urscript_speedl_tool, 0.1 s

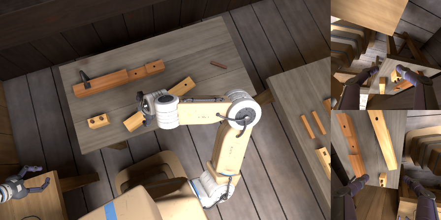R -93 875 191, -30 95 9, 26 17 -95, 77, tips 0 -48 146, 0 46 147. L -496 961 -60, 36 88 31, -65 0 76, 39, tips 0 32 146, 0 -24 145. Base. Camera 1116, 0 98 22, 100 0 0

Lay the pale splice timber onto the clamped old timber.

speedl(in_tool([0.027, -0.033, 0.075, 0.10, 0.37, 1.95]), a=5) # right
rq_move(99) # right
set_thumb([0.000, 0.000, 0.000]) # right
set_index([0.000, 0.000, 0.000]) # right
speedl(in_tool([0.000, 0.000, 0.000, 0.00, 0.00, 0.00]), a=5) # left
rq_move(186) # left
set_thumb([0.000, 0.060, 0.016]) # left
set_index([0.000, -0.119, 0.030]) # left
set_base([0.000, 0.000, 0.00])
